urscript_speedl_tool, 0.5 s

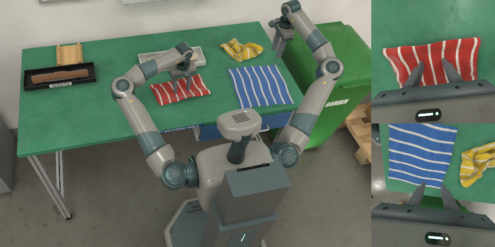R 529 1175 1377, 0 100 0, -24 0 97, 50. L 42 1321 1222, 0 100 0, -93 0 -36, 60. Base. Camera 2195, 4 80 60, 100 -5 0

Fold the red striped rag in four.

speedl(in_tool([0.000, 0.000, 0.000, 0.00, 0.00, 0.00]), a=5) # right
rq_move(156) # right
speedl(in_tool([-0.001, 0.014, 0.000, 0.00, 0.00, 0.00]), a=5) # left
rq_move(165) # left
set_base([0.000, 0.000, 0.000])
